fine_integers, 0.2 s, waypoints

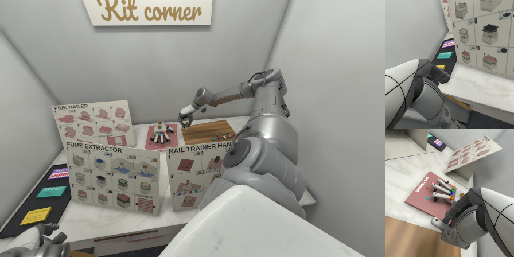R 538 -566 109, -1 0 -100, 79 61 0, 11, tips 16 35 134, 25 63 135, 7 62 135, -11 45 61. L 469 134 133, 0 0 -100, -100 0 0, 104, tips 9 10 133, 25 -112 135, 6 -113 135, -11 -113 131. Base. Head -53 41. Camera 105 -70 660, 45 -60 -66, -80 -61 0
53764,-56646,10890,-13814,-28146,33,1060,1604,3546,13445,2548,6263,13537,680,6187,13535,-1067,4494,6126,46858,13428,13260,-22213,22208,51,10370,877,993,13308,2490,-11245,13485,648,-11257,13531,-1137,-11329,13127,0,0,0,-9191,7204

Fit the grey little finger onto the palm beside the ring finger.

57513,-53103,11337,-14780,-27633,23,0,1860,5812,12610,2346,5160,13139,602,5097,13038,-1067,4694,6026,46861,13410,13258,-22220,22218,48,10370,876,993,13308,2490,-11245,13485,648,-11257,13531,-1138,-11329,13127,-3,-6,-1,-9168,7211
